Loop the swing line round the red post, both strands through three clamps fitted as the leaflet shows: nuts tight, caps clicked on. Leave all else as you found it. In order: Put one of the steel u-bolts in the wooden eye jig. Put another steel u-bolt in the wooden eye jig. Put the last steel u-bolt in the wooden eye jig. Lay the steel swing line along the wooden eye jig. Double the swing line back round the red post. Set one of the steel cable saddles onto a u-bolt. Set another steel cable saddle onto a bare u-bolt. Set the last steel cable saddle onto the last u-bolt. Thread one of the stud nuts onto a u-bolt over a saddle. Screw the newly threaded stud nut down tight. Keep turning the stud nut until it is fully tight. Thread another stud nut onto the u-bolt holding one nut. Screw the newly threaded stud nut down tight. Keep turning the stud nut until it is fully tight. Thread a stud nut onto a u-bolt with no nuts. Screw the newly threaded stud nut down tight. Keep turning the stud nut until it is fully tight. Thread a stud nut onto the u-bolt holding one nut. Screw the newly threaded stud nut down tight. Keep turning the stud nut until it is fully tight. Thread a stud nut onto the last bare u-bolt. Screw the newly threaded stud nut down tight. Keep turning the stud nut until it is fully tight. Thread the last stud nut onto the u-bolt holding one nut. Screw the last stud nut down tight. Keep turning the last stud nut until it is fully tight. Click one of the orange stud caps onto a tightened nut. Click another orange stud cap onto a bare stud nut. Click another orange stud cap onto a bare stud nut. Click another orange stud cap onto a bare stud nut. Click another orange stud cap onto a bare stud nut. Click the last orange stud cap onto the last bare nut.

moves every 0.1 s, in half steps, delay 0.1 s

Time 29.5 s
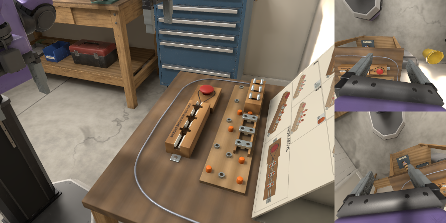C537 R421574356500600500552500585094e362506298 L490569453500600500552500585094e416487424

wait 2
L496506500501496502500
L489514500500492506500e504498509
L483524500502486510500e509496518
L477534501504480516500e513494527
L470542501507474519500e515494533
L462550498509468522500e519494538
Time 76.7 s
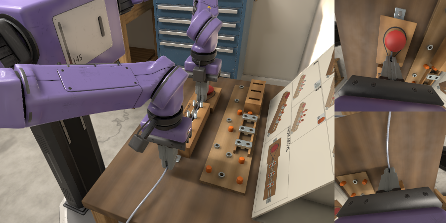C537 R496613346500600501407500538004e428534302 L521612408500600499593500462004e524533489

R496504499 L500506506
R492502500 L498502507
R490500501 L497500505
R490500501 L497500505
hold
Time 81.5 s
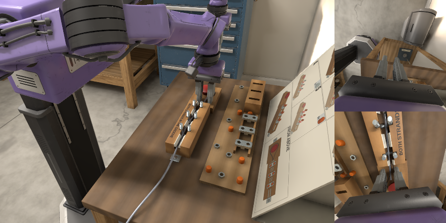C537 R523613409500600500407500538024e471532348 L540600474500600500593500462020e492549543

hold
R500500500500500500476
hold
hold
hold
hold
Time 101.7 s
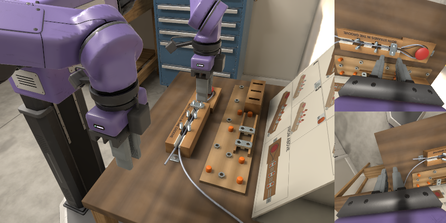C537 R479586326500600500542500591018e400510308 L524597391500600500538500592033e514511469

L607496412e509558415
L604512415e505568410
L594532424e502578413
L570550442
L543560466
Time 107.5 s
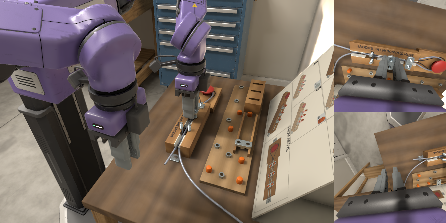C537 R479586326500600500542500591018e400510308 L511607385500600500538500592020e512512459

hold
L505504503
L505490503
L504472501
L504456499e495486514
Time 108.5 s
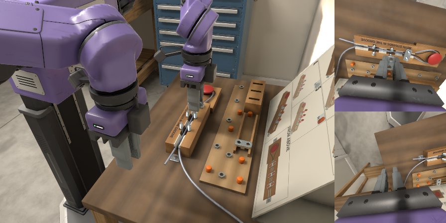C537 R479586325500600500542500591018e400510308 L515600383500600500538500592019e511511460

hold
hold
hold
hold
hold
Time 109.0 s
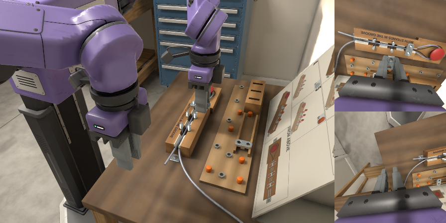C537 R479586325500600500542500591018e400510308 L518600382500600500538500593019e512512459

hold
hold
L487502505
L472506513
L461510518e499490511
L461512518e501492510
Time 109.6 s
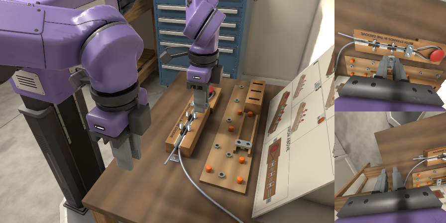C537 R479586325499600500542500591018e400510308 L516600383500600500538500593019e511511460

L472518513
L485524506
L494530502
L499530498
L502528499
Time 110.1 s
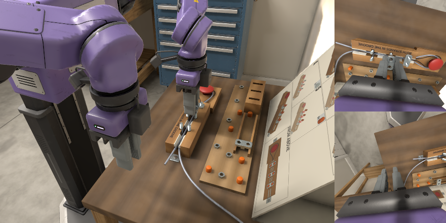C537 R479586325499600500542500591018e400510308 L511604385500600500538500593019e512511460

L502526499
hold
L500520500
hold
hold
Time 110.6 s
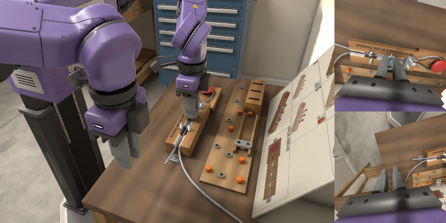C537 R479586326500600500542500591018e400510308 L511607385501600500537500593019e512512458

hold
hold
L501504502
L501488502e501498510
L500470500
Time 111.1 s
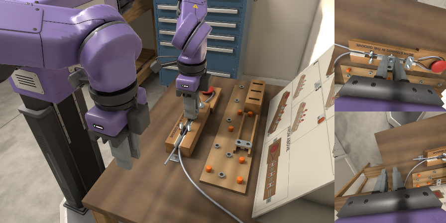C537 R479586325500600500542500591018e400510308 L511607385500600500538500593019e512512459

L501456498
L513458495
L526472489
L539488484
L541496483
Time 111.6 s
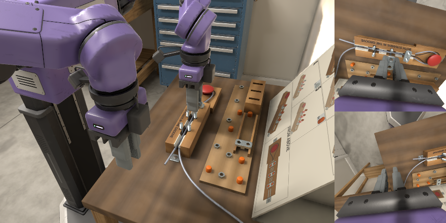C537 R479586325500600500542500591018e400510308 L514600384500600500538500593019e511510460

L530500488
hold
hold
hold
hold
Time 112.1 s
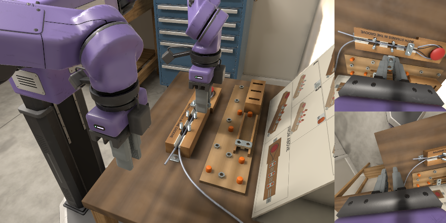C537 R479586325500600500542500591018e400510308 L519600382500600500538500593019e512512459

hold
hold
hold
L483504506e504500507
L469508514
L458510519
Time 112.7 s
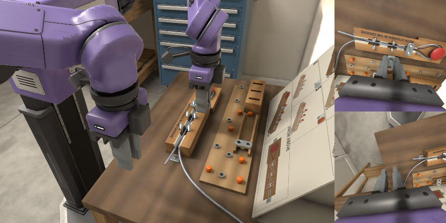C537 R479586325500600500542500591018e400510308 L518600382500600500537500593019e512512459

L458510519
L468518512
L483524506
L496530501
L502530499
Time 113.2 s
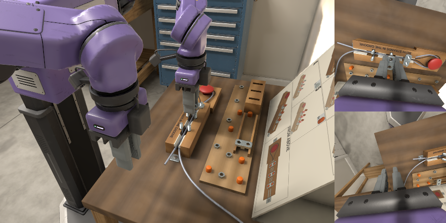C537 R479586325500600500542500591018e400510308 L511603385500600500538500593019e511510460

L504528499
L504526499e509516496
hold
L502520499
hold
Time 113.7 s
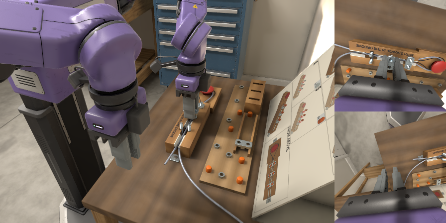C537 R479586326500600500542500591018e400510308 L511607385500600500538500593019e512513458

hold
hold
L502504501
L502490501
L502472501
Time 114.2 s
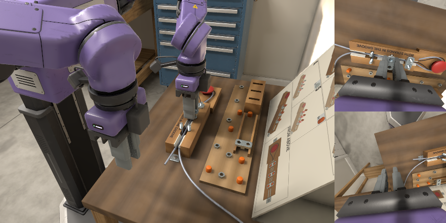C537 R479586326500600500542500591018e400510308 L511607385500600500537500593019e512513458

L504456499
L513458495
L526472489
L539486484e507514496
L541496483e511520493
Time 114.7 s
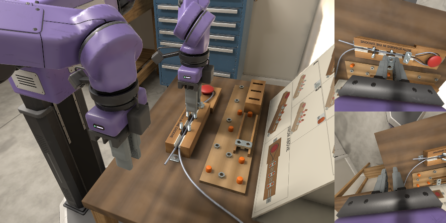C537 R479586326500600500542500591018e400510308 L513600384500600500538500593019e511510460

L528500489
L513500495
hold
hold
hold
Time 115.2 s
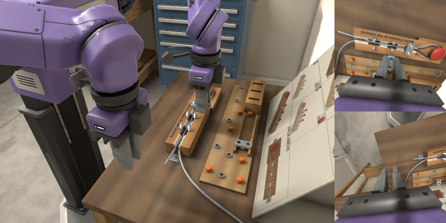C537 R479586325500600500542500591018e400510308 L518600382500600500538500593019e512513459

hold
hold
hold
L486504508
L472512513
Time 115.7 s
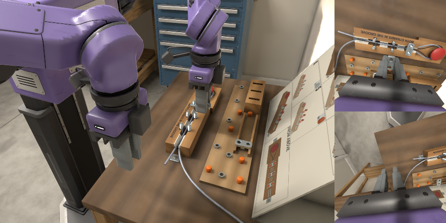C537 R479586325500600500542500591018e400510308 L519600382500600500538500593019e512513459

L461516518
L461518518
L472520513
L486522508
L495518503
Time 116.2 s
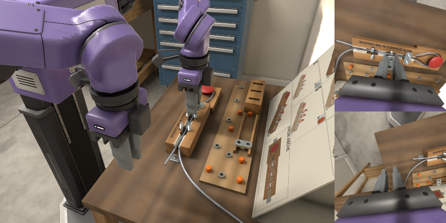C537 R479586325500600500542500591018e400510308 L512604385500600500538500593019e511511460

hold
L500508500
L500508500
L500512500
L500512500
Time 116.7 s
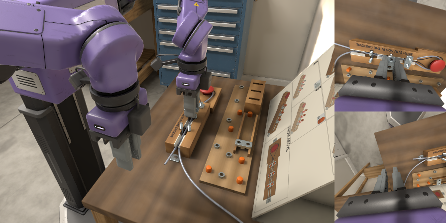C537 R479586325500600500542500591018e400510308 L511606385500600500538500593019e511511459

Le507508502
hold
hold
hold
L500506500
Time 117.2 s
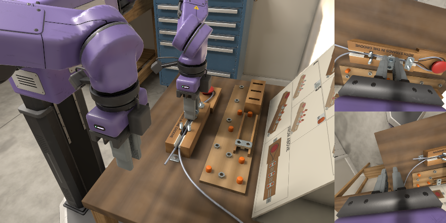C537 R479586325500600500542500591018e400510308 L511608385500600500538500593019e512513459

L500512500
hold
L500506500
hold
hold
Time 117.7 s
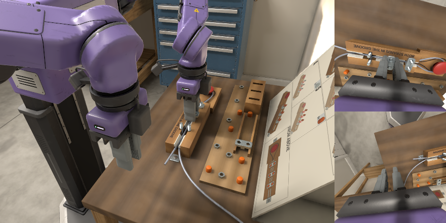C537 R479586325500600500542500591018e400510308 L512609385500600500538500593019e512513458

L500500500500500500510
L500500500500500500505
hold
hold
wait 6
L500478500
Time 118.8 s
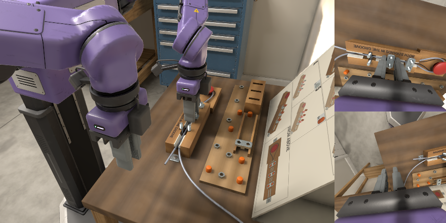C537 R479586325500600500542500591018e400510308 L512609385500600500538500593024e512513458

L503456497500500500508
L520434482
L543430466e495496495
L570448442e501522471
L590472425e505546447
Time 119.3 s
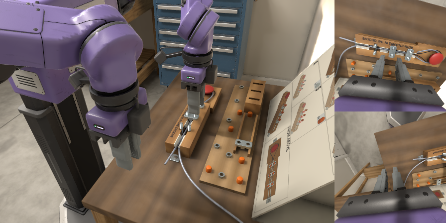C537 R479586326500600500542500591018e400510308 L516599381500600500537500593032e511511459

L603492413e501564425
L607502410e496578414
L599522418
L582542433
L555558457
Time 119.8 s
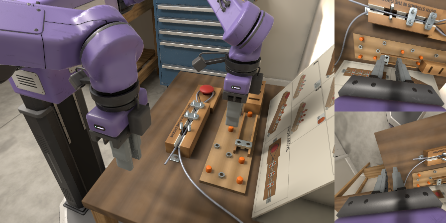C537 R479586325500600500542500591018e400510308 L538599363499600501538500593032e510528440

L531558475
L512542491
hold
hold
hold
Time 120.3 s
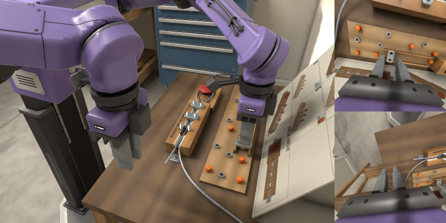C537 R479586325500600500542500591018e400510308 L542607360500600500538500593032e509536435

hold
hold
L500500500
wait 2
L498514501
L497526503
L497534503500502500500
L499530502
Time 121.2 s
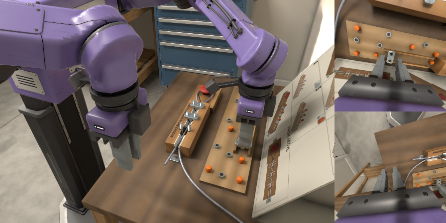C537 R479586325500600500542500591018e400510308 L542610360500600500538500593032e510537435

L498520501
hold
hold
hold
L500500500500500500468
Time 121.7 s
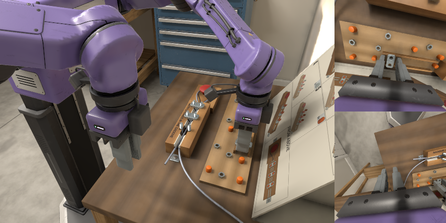C537 R479586325500600500542500591018e400510308 L542613360500600500538500592032e510538435

hold
hold
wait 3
L500480500
L497458503
L483434506e504458522
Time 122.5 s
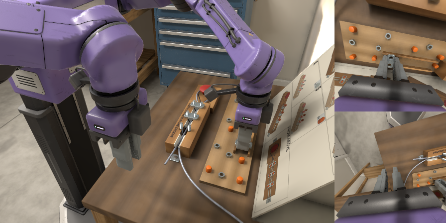C537 R479586325500600500542500591018e400510308 L542612360500600500538500592019e509536435

L464424513
L431436522
L405458531
L385482536e496426547
L386494538501498502500e494438539
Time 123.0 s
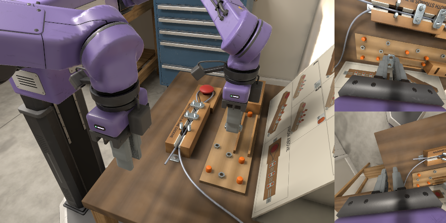C537 R479586325500600500542500591018e400510308 L530599364501600500538500592019e510522444

L407502531e495458528
L432508524
L462508512
L483504506
hold
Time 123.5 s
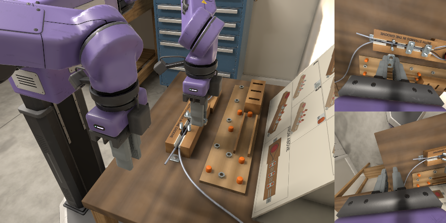C537 R479586325500600500542500591018e400510308 L514600369500600500538500593019e509516447

hold
hold
L500500500
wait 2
L486504508
L473506515500502500500
L462508520
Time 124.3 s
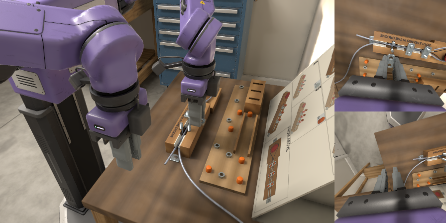C537 R479586325500600500542500591018e400510308 L513600369500600500538500593019e508515448

L462508520
L473512515
L486516508
L495518503
L498520501e505512497
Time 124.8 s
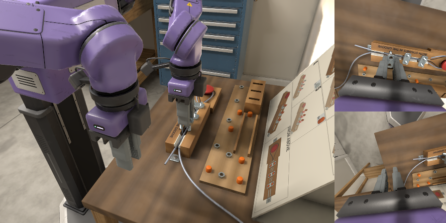C537 R479586325500600500542500591018e400510308 L507603373500600500538500592019e507513449

L500522500e507514496
L499524498e505514495
L499524498e502512493
L498524499e502512493
hold
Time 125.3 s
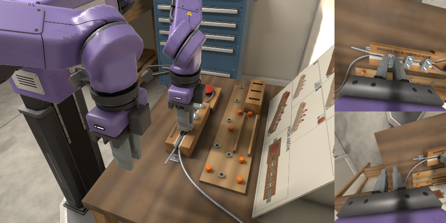C537 R479586325500600500542500591018e400510308 L506607372500600500538500592019e508515448

L500508500
hold
hold
L500502500500500500511
hold
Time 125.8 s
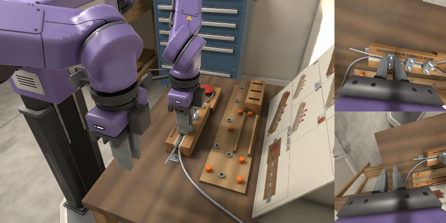C537 R479586325500600500542500591018e400510308 L506609372500600500538500592021e509516447

L500502500
hold
L500488500
L502468499500498500500
L519454493500482500492
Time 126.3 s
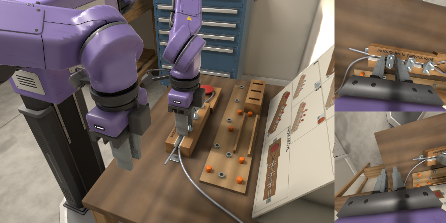C537 R479586325500600500542500591018e400510308 L506608372500600500538500592030e508515447

L543458483500456500500
L565472473500432500500e489500482
L578486467500418500500e490512471
L582502464500414500500e491524465
L582520466499416498500e491536457
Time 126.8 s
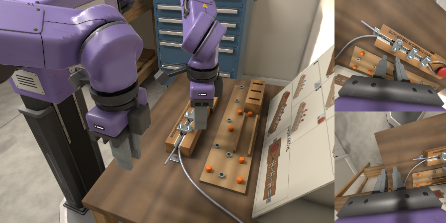C537 R479586325500600500542500591018e400510308 L517602368499600500500500600022e506514445

L569536472499430498500e496544460
L545548482499454498500
L522546490499476498500
hold
L502512499
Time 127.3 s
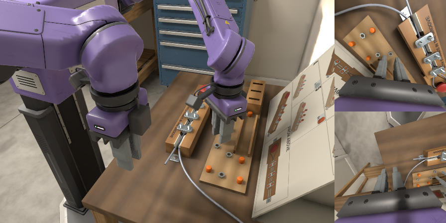C537 R479586325500600500542500591018e400510308 L528610363500600501461499592022e506522438

hold
hold
hold
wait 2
L501506502500488500500
L499512502500476500500
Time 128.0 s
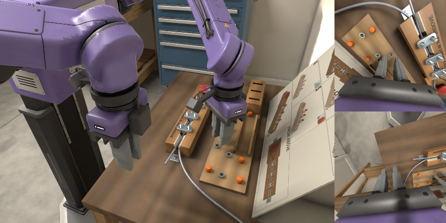C537 R479586325500600500542500591018e400510308 L528610363500600500461500592022e506523437

L499518502500468500500
L499520502498468501500
L499522502498476501500
L501522502
hold
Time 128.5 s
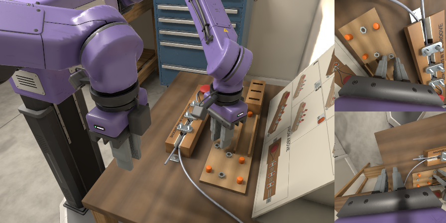C537 R479586325500600500542500591018e400510308 L528614364500600500443500582022e505523436

L500508500
hold
hold
L501500502500500500478
L501500502
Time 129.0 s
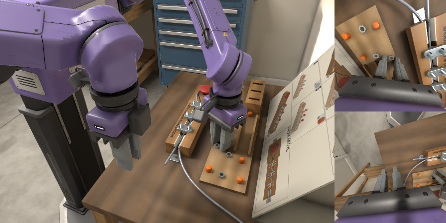C537 R479586325500600500542500591018e400510308 L528616364500600500443500582021e505524436

hold
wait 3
L499480502
L498458509500498500500
L494442539500492500500e502446539
L490440571500482500500e502426564
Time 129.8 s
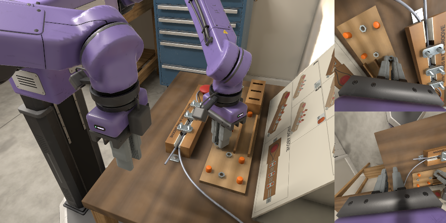C537 R479586325499600500542500591018e400510308 L528612365500600499442501582012e504520438

L484452605501474502500e501414584
L481464625501470502500e493412593
L479476634502468501500e487420594
L480482627502470501500e482430589
L482486606502474501500e480446575
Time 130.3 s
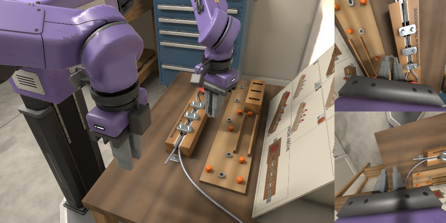C537 R479586325499600500542500591018e400510308 L524603387500600499428501569012e503502457

L486488580502480501500e484462558
L492494550
hold
L500500506500498500500
hold
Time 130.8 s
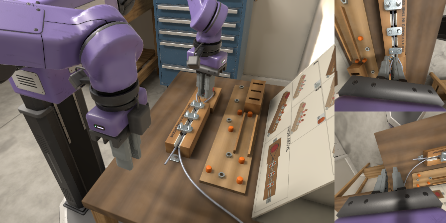C537 R479586325500600500542500591018e400510308 L522601400500600500421500561012e501497464

hold
hold
hold
L496506493
L492514486
L492518486
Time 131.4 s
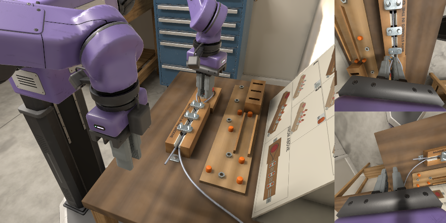C537 R479586325500600500542500591018e400510308 L522602400500600500420500561012e500497464

L496518491
L499516498
L501516502
L501512502
hold
